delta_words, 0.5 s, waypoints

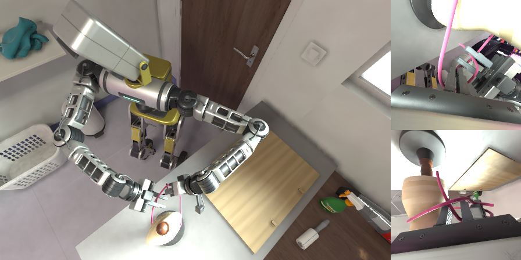R -66 807 85, 76 63 -19, 23 1 97, 20. L -44 791 124, -65 76 -4, -74 -64 -22, 5. Base. Camera 1827, 7 89 45, 100 -8 0

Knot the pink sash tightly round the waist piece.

R left 75 up 5 tipnear 3 ccw 2 tipright 16 open 8 L right 0 tipaway 0 close 5
